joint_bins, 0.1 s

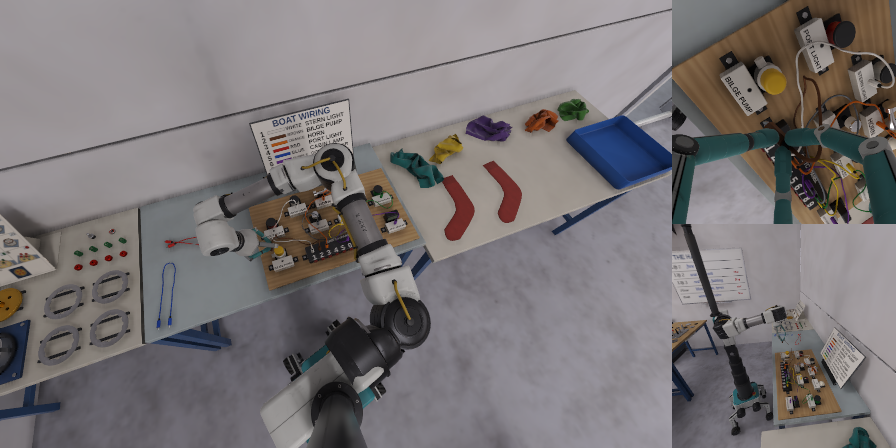R joints 104 19 -107 97 -92 97 -30, 482 -77 204, 12 -40 -91, 25 -88 41, 7, tips 0 -12 199, 8 3 199, -8 3 199. Torso joints 451. Base. Camera 32 -43 1105, 38 -27 -89, -59 -81 0

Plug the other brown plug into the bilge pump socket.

123 120 121 128 118 128 129 0 128 128 128 128 128 128 128 128 128 128 128 128 128
